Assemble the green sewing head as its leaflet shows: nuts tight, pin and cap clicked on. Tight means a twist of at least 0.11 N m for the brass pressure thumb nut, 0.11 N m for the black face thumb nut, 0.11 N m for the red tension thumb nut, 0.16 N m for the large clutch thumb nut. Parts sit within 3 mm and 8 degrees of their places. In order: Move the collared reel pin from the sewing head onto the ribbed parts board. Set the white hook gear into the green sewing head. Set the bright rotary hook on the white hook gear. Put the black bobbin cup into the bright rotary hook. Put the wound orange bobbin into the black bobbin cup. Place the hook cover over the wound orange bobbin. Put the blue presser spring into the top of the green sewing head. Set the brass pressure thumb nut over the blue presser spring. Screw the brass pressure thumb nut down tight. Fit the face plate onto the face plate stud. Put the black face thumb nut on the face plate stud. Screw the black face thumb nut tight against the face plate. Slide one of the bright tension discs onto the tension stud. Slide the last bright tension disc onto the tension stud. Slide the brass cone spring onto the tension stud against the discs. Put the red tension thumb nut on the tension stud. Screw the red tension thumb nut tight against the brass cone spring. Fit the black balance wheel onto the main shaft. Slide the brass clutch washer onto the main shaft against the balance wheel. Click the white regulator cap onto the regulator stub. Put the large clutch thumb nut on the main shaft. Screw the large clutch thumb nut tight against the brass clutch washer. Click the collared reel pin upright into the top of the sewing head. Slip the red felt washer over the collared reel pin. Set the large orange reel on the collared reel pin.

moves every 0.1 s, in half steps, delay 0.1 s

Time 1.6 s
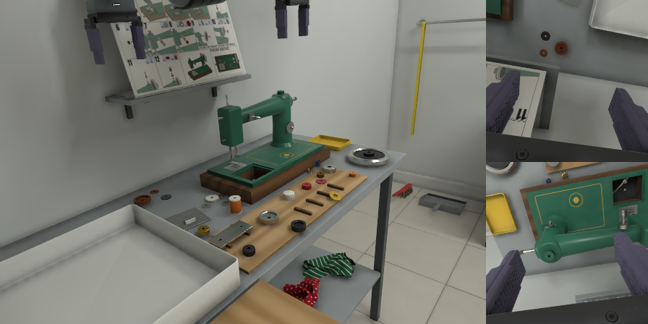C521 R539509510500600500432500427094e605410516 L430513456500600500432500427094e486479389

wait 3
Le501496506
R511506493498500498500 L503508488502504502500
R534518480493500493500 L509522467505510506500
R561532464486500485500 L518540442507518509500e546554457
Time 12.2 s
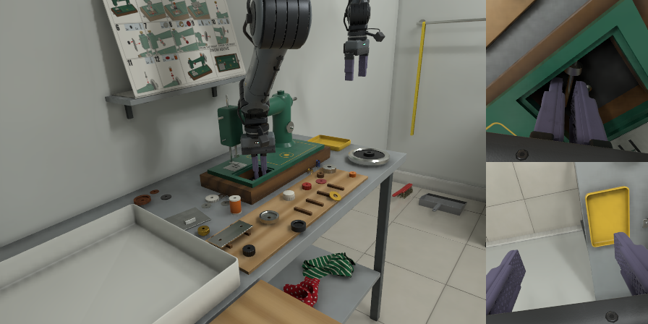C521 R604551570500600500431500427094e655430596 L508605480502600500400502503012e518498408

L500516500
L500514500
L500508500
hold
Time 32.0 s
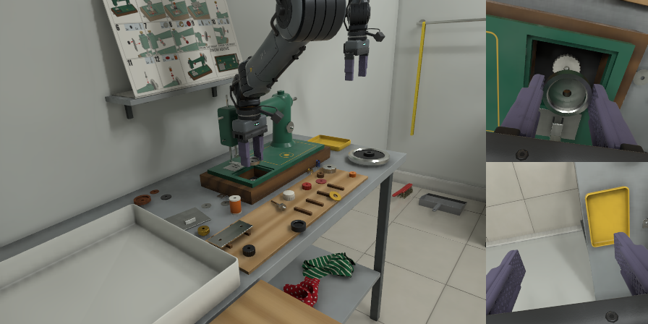C521 R604551570500600500431500427094e655430596 L503592479500600500432500427047e530495403

L500522500
L498542500500500498500
L500544502
L502538502
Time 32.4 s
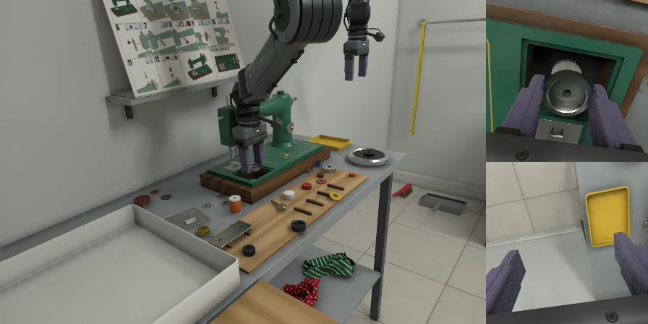C521 R604551570500600500431500427094e655430596 L503599479501600500432501427047e529497407

L500530500
L498524498
L500520500
L500516500
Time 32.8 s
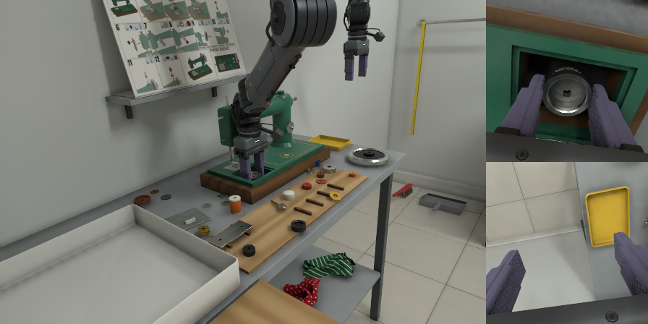C521 R604551570500600500431500427094e655430596 L503605479501600500432501427047e528498409

L500508500
hold
hold
L500500500500500500510
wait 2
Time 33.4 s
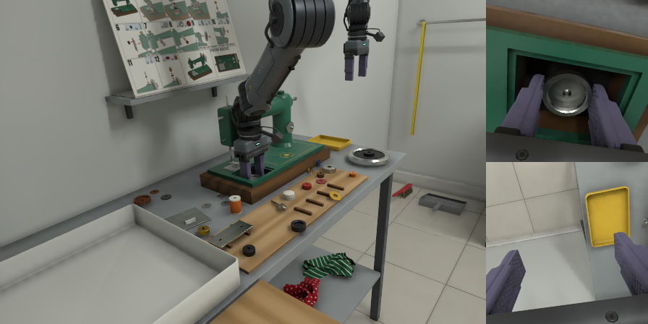C521 R604551570500600500431500427094e655430596 L503606479501600500432501427047e528498410

hold
hold
hold
L500486500
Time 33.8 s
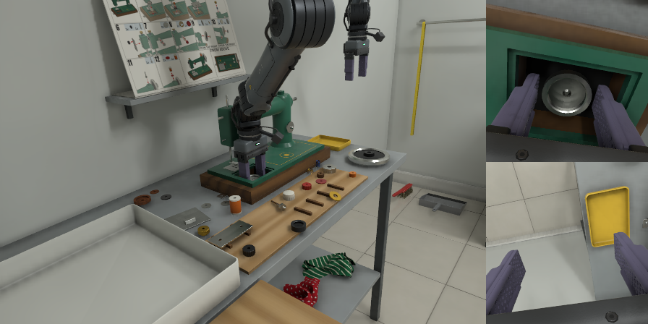C521 R604551570500600500431500427094e655430596 L503606479501600500432501427057e528498410

L500460500
L505444491500504500494
L511442477500508500500
L523452455498516500494
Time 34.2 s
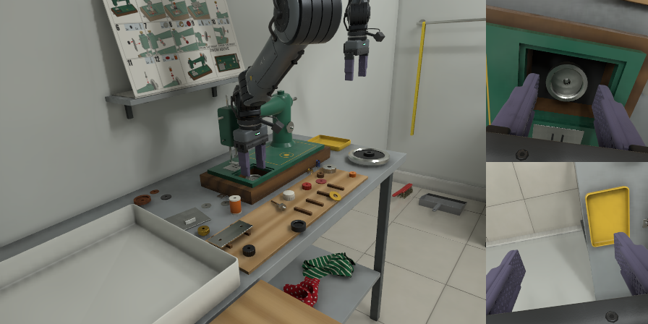C521 R604551570500600500431500427094e655430596 L504595477501600500430501429057e530495403

L537466432498524500500
L543474417500530500494
L545476413500532500494
L543478415500532500500e463442424
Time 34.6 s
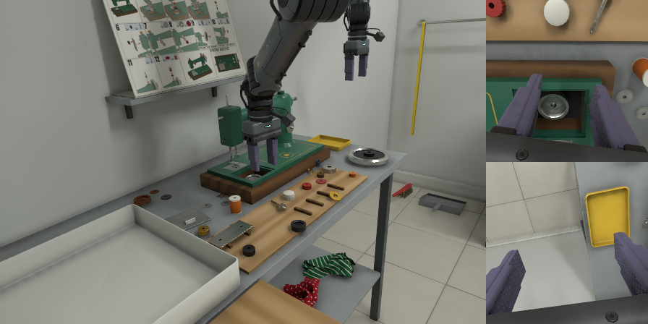C521 R604551570500600500431500427094e655429596 L513588460500600499416500445049e528485386

L543478417500532500494e456440430
L539484415500532500494e455442441
L535494418500532498494e457446455
L529506416500530500496
